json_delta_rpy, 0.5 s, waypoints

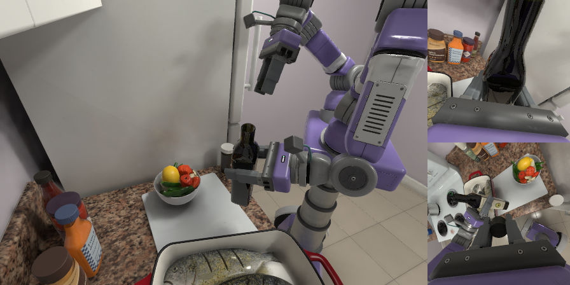R 292 361 401, 13 48 -87, 54 -77 -35, 31. L 310 501 268, 98 -3 -22, 4 -96 29, 56. Camera 210 878 567, 32 -78 -54, -92 -39 2

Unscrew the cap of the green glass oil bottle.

{"right": {"position": {"x": -0.2, "y": -0.5, "z": -0.2}, "grip": 0.00}, "left": {"position": {"x": 6.2, "y": 24.9, "z": -14.8}, "rotation": {"roll": -20.1, "pitch": -0.5, "yaw": 6.3}, "grip": 0.50}}
